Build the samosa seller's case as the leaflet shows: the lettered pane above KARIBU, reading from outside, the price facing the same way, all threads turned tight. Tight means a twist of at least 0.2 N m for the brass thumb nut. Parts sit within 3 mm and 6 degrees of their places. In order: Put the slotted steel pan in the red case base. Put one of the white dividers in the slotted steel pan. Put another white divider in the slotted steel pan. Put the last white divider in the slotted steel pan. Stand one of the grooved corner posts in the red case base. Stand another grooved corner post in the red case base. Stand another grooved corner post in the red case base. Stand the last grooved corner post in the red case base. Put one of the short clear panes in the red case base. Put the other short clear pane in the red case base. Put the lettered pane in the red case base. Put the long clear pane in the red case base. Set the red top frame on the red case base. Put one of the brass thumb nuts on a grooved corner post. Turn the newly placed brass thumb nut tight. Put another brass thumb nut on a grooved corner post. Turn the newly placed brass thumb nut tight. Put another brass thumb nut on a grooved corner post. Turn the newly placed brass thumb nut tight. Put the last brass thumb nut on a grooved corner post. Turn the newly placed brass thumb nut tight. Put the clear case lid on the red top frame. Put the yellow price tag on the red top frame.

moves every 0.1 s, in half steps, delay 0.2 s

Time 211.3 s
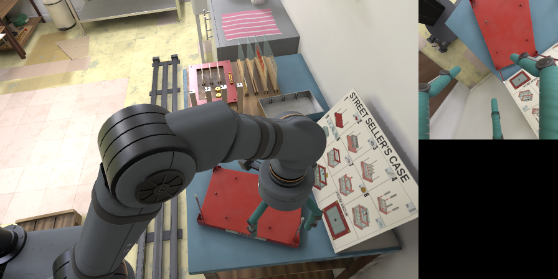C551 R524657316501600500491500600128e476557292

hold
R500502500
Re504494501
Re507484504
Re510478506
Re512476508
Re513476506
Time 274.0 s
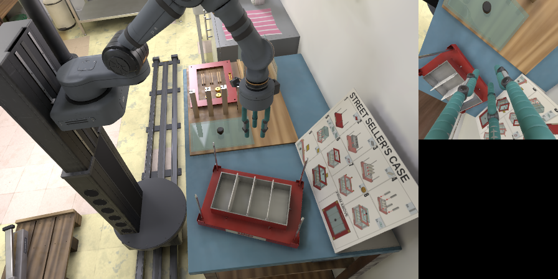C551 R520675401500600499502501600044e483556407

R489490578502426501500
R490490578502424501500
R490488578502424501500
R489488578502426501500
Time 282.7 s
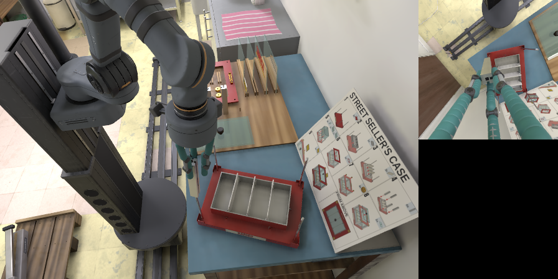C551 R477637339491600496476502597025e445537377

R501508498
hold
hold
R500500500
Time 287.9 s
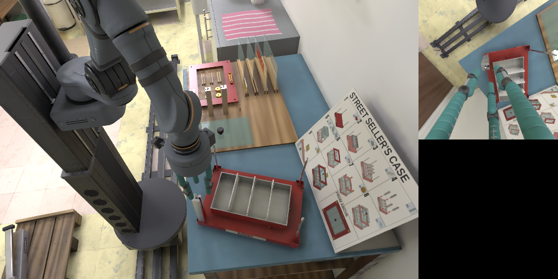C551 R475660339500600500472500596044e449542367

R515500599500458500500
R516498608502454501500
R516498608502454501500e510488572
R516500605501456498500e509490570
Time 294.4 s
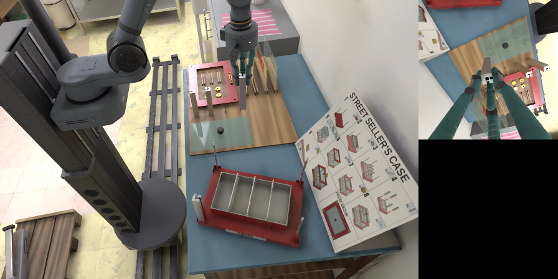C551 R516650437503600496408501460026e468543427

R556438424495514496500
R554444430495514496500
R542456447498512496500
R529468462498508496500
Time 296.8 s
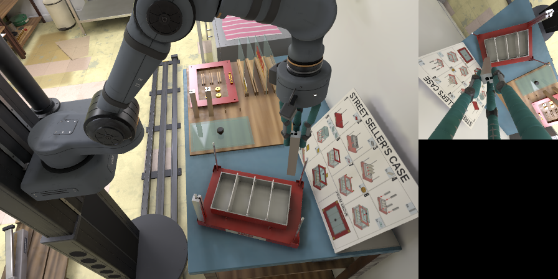C551 R539631347505600492403503475025e478546347

B500460500
B500469500
B500479501
B500491500
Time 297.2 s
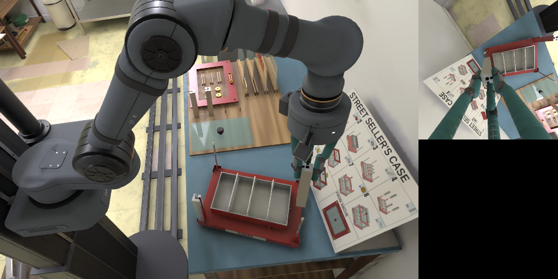C551 R541631329505600492403503475025e479546332

hold
hold
hold
hold
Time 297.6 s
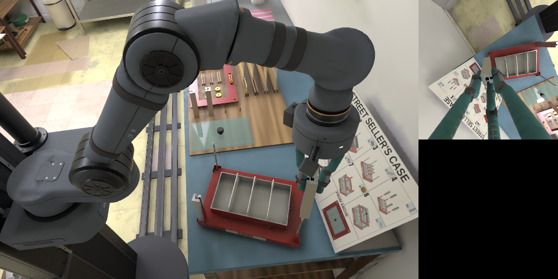C551 R541631323505600492403503475025e480546326

hold
hold
hold
R498518499
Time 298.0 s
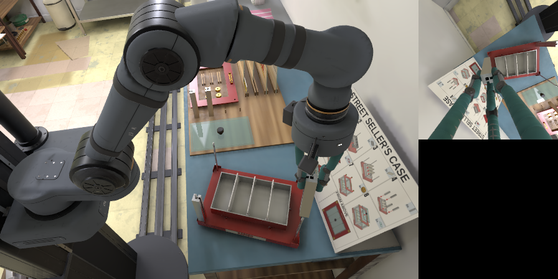C551 R541631324505600492403503475025e480546327

R498534496500502500500
R498528496
hold
hold
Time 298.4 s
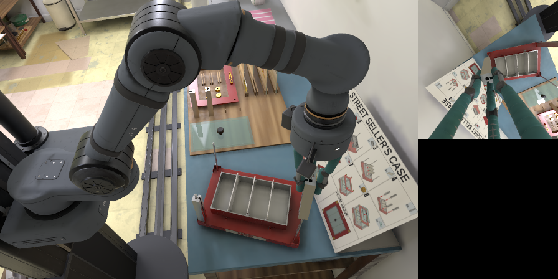C551 R541635324505600492403503475025e480546326

hold
hold
hold
hold
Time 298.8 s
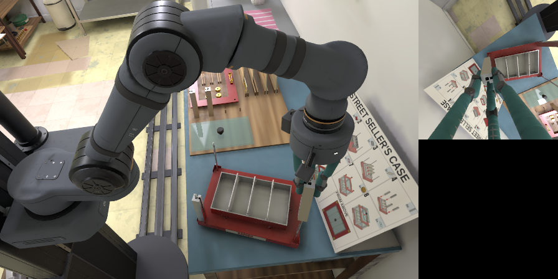C551 R541636323505600492403503475025e481546326

hold
R500500500
hold
R503504500
R503508500
R502510501
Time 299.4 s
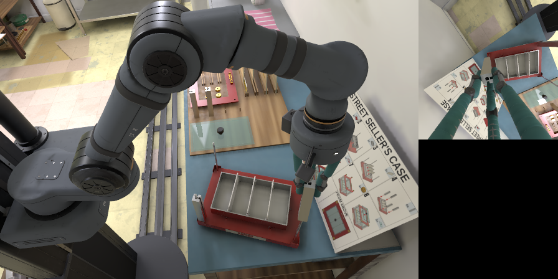C551 R541636323505600492403503475025e481546326

R502508501
R502508501
R502508501
hold
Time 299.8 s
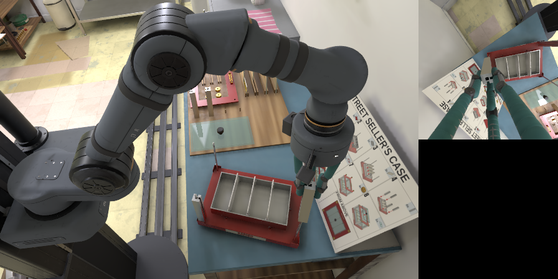C551 R542638323505600492403503475025e482547326

hold
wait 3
R497502503
R495506503
R496508505
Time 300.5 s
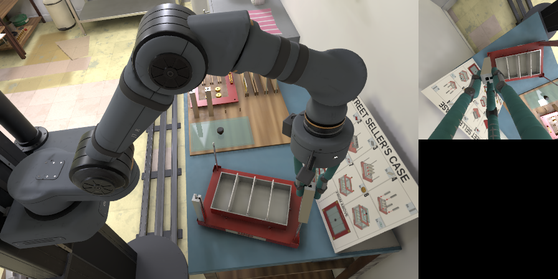C551 R542639324505600492403503475025e482547327

R497508503
R500508500
R500508497505500504500
R503506490508502507500
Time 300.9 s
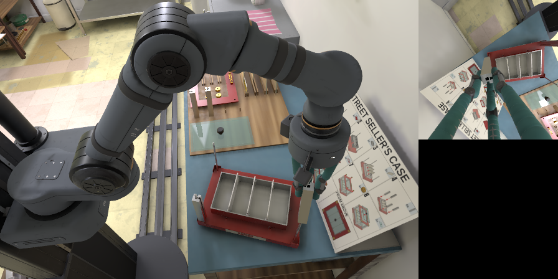C551 R541640324506599491403503475025e482547327

R505508485510502506500
R506512487510500506500
R505516488507500504500
R502530494504500501500
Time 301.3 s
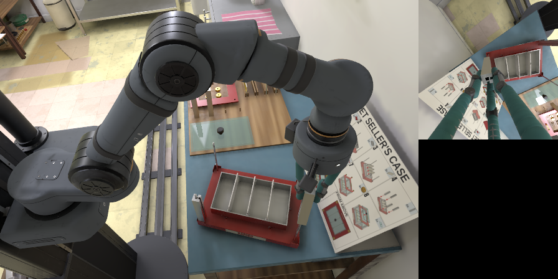C551 R542642322502600496403501476026e485550324

R501548498
R500564500
R500574500
R500576500
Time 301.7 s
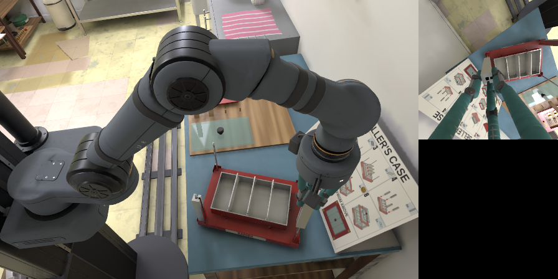C551 R543649321500600500403500476025e488553322

R500576500
R500570500
R500560500
R500544500
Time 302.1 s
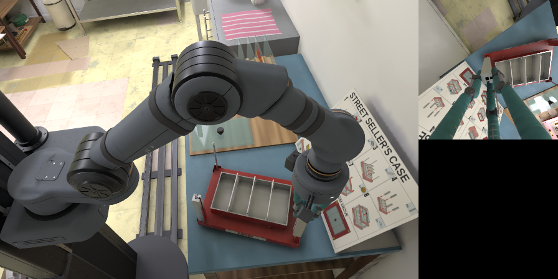C551 R543668321501600500403500476025e495561322

R500532500
R500526500
R500524500
R500514500
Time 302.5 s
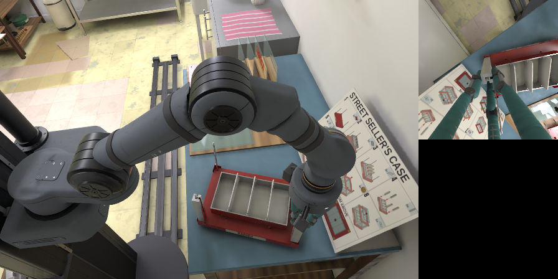C551 R543677321501600500403500476026e498566322

hold
hold
R500500500500500500516
hold
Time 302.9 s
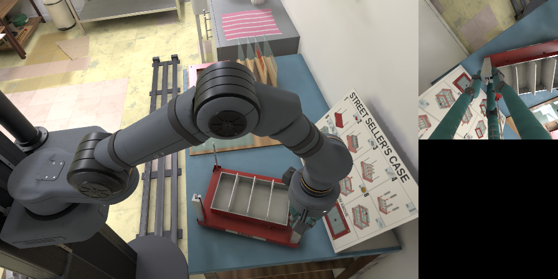C551 R543680321501600500403501476025e498567322

hold
hold
hold
hold
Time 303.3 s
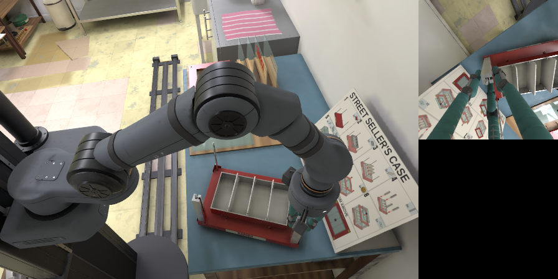C551 R543680321501600500403501476037e499567322

hold
hold
R500472500
R500442500
R500420500
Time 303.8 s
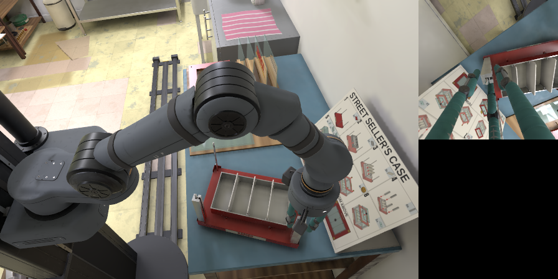C551 R543680321501600500403501476042e499567322

R499416502
R495434509500504500500
R489460519499512502503
R477484539499524502500
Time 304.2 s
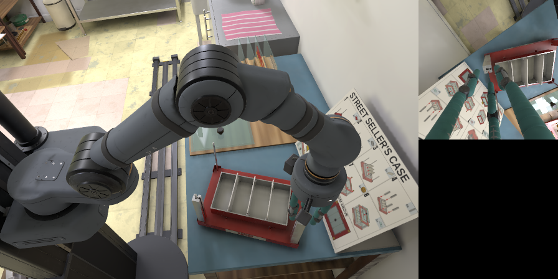C551 R543664321501600500403501476042e493559322

R466496558500534500500
R455502577500544500500
R447504586502550501500
R445506592502554501500
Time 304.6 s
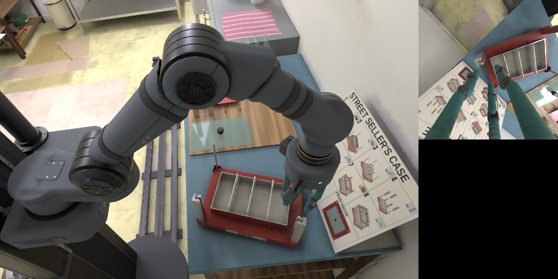C551 R538659329501600499400501492045e488553327

R445504592499554502500
R445504592499554502500
R445504592502554501500
R446504591502554501500
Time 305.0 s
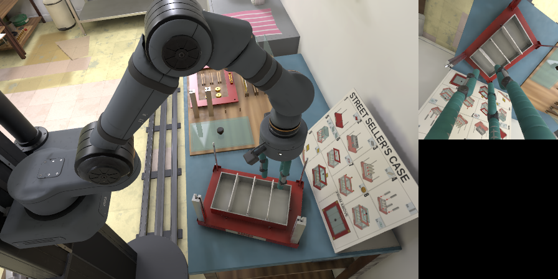C551 R526660351501600499406501535045e480548343

R447504589500554500500
R446504591500554500500
R445504592502554501500
R446504591502554501500
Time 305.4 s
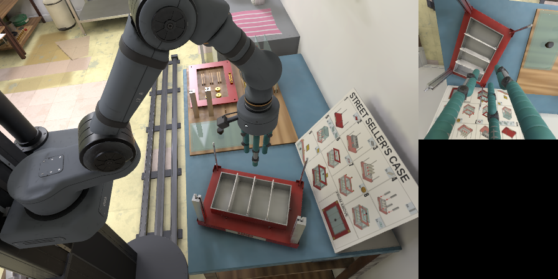C551 R514661370501600499427501569045e474546357

R446504591500556500500
R446504591500556500500
R445504592500554500500
R448504592500554500500
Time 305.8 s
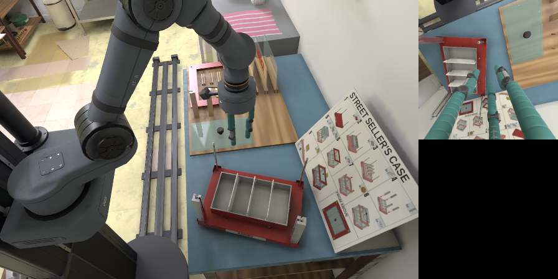C551 R504662388500600499456501590045e468546367

R449504590500554500500
R446506591501554498500
R446504591501554498500
R446504591502554501500
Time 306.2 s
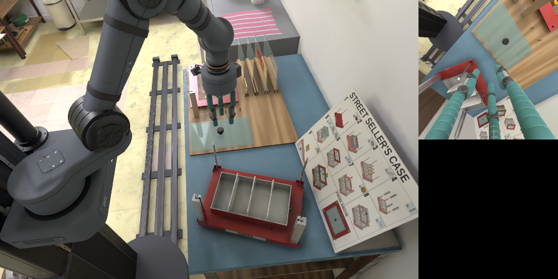C551 R492663408500600499495501600045e461547381

R446504591502554501500
R448506592501554498500
R446504594501554498500
R445504592500554500500
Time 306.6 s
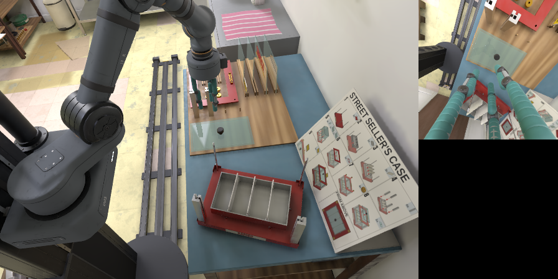C551 R480664427500600499534501594045e453551394

R447504589500554500500
R455506577501546498500
R462506562503538500500
R476516540503524500500
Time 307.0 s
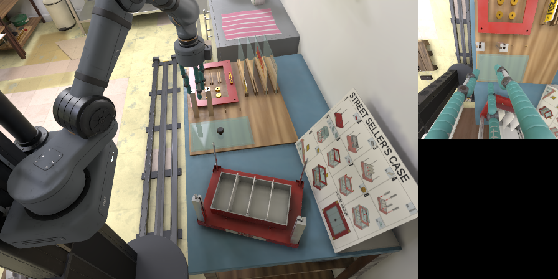C551 R469665447500600499568501573045e444557407

R489526522503514500500
R497520510
hold
hold
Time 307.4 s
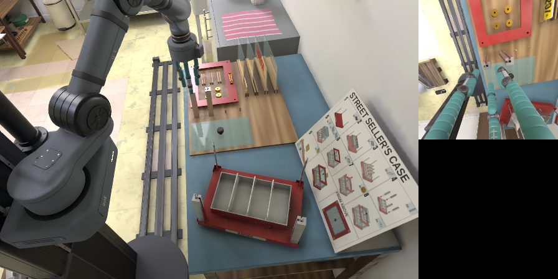C551 R463668457500600500582500557045e440562414

R498500499500500500500
hold
hold
hold
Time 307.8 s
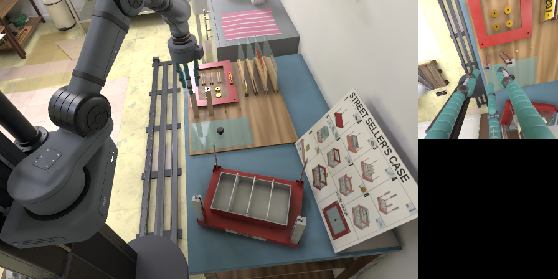C551 R463669457500600500582500557045e440562414

hold
R502516501
R502534501
R502540501
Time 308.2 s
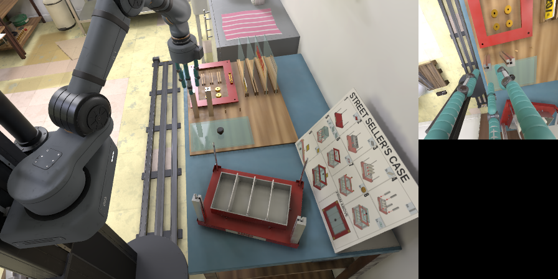C551 R463670457500600500582500557045e441563414

R500536500
R500534500
R500534500
R500534500
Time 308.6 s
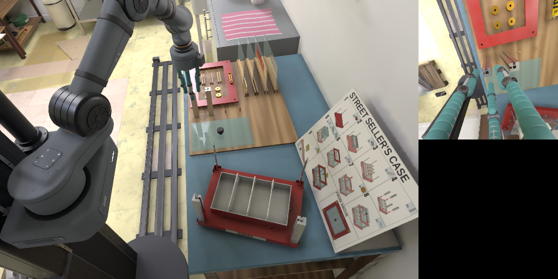C551 R463678457500600500582500557045e442567416

R500530500
R500518500
hold
hold
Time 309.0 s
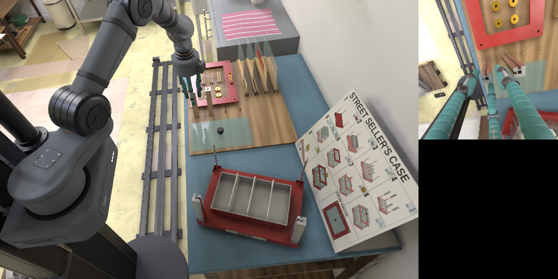C551 R463684457500600500582500557045e443571419

R501498498500498500460
R501500498500498500460
R500500500500500500460
R500500500500500500461
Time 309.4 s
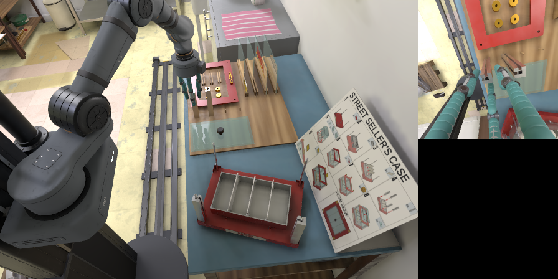C551 R463684457500600500582500558039e443571419

hold
hold
R500500500
hold
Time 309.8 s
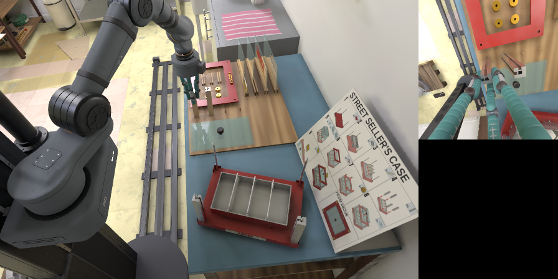C551 R463684457500600500582500558026e443571419

hold
hold
R500476500
R500452500
R501444496500496500500
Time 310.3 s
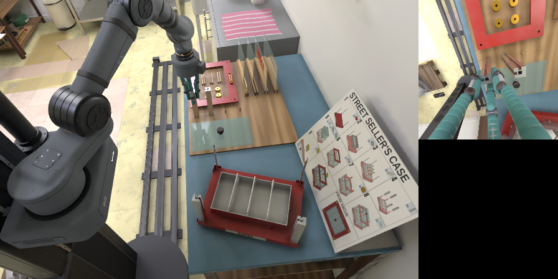C551 R463684457500600500582500558025e443570418

R502452489500490500500
R508462475500474500500
R514466462502458501500
R519464447502444501500
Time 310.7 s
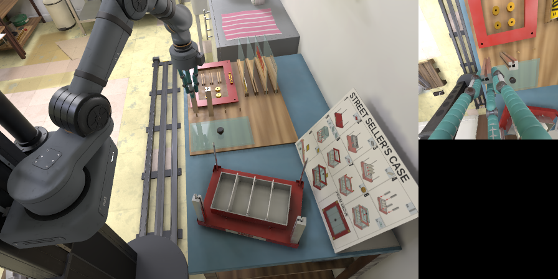C551 R463674456500600501580499560025e442564415

R522458437502434501500e509456452
R523456433502428501500e509454447
R520456433502428501500e513458442
R522458434500428500500e512460439
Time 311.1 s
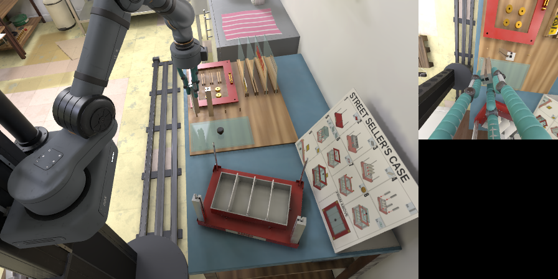C551 R467666446500600502550498586025e443555406

R523458433500428500500
R522456434503428500500
R522456434503428500500
R522456434503428500500
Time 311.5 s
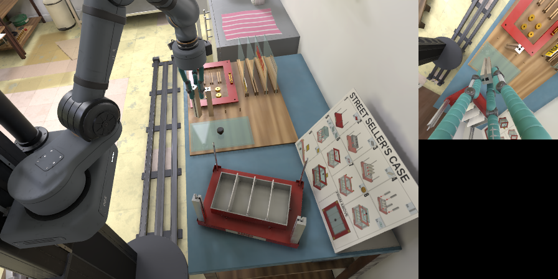C551 R472656430499600503492497600025e446544389

R522458434501428498500
R522458434501426498500
R523456433501426498500
R523456433503428500500
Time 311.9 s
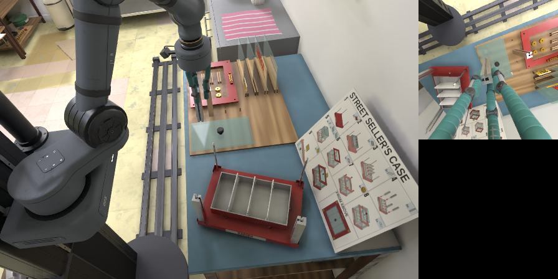C551 R477648417499600505448495585025e446539378

R522458434504428498500
R522458434504428498500
R522458434503428497500
R521460439503432497500
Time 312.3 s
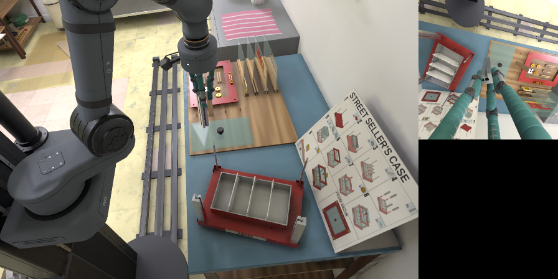C551 R482637401498600507408495540025e446534359

R520466443503436497500
R518486452503446497500
R514508462503458497500
R508530478501474498500
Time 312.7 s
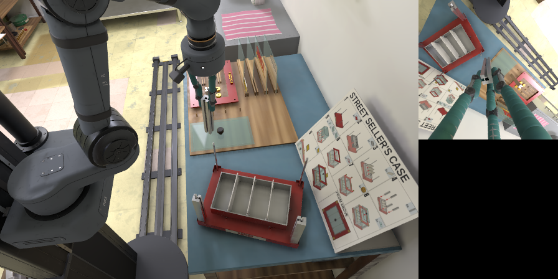C551 R486630389497600508400497497025e446533350

R503538490500488500500
R500526497
hold
hold
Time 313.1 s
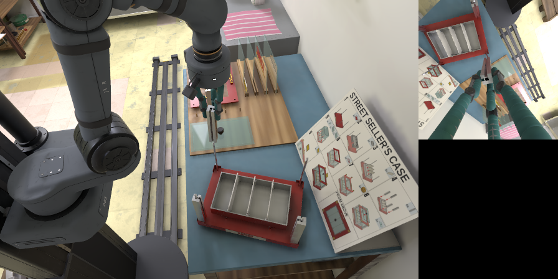C551 R488636384496600508403498475025e449533347

hold
hold
hold
R500500500
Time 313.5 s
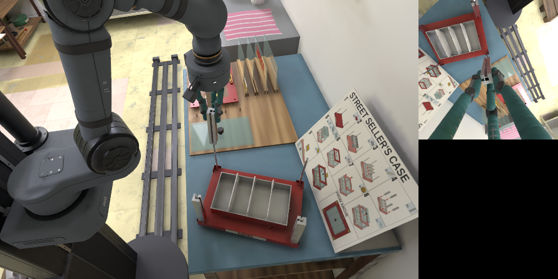C551 R488636384497600508403499475025e449533347

hold
hold
R499506502
R499510502502502501500
R497512503
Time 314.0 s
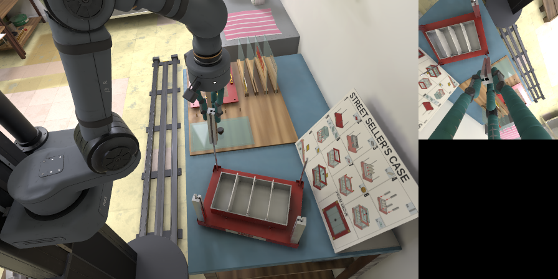C551 R488636384497600508403499476025e449533347

R499510502
R500508503
R500506503
R500504503
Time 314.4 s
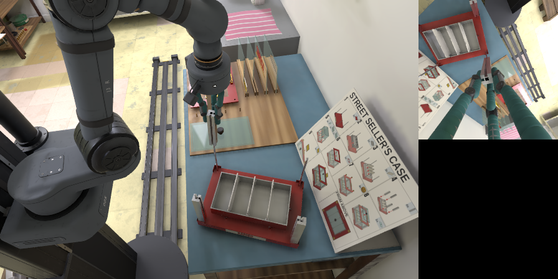C551 R487638384496600509403498476025e450534348

hold
hold
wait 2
R501502496
R502506491503500500500
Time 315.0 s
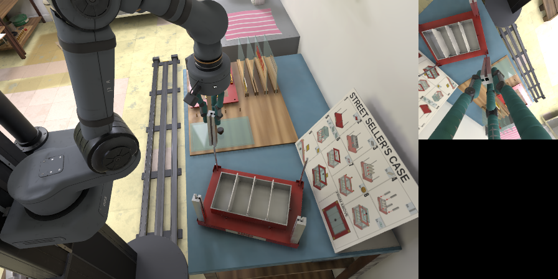C551 R487639385496600509403498476025e451534349

R501508493
R501508496
R502508501497498497500
R499508504495498496500
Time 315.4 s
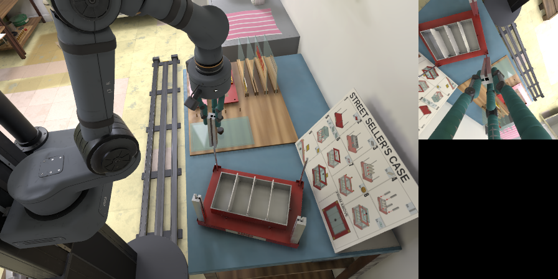C551 R487641383496599511403498476025e451534348

R495508509492500493500
R494508513490500494500
R494510513490500494500
R497518510493500496500
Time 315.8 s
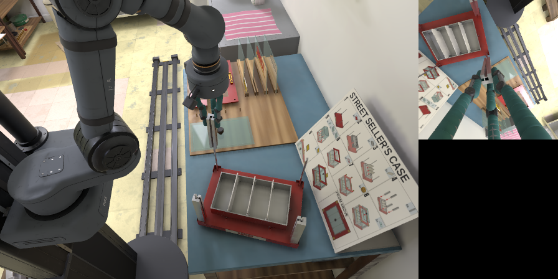C551 R487642385498600506403500476025e451534350

R497534503497500497500
R500548500
R500562500
R500574500
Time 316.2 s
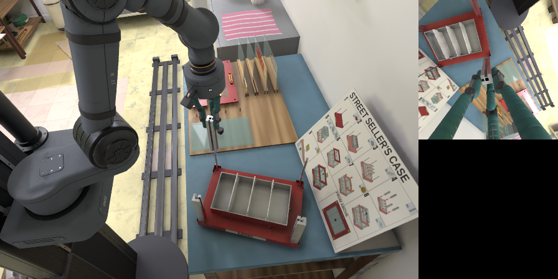C551 R486650386501600502403502476025e453536357

R501578498
R501576498
R501568498
R501558498
